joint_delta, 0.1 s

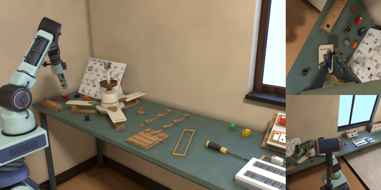R joints -10 40 47 91 -49 45 -63, 518 407 184, 33 20 -93, 61 71 36, 11. Torso joints 322. Base. Camera -428 -1174 689, 69 65 -31, 68 -74 -3

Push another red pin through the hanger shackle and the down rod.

R547423495591445479417496
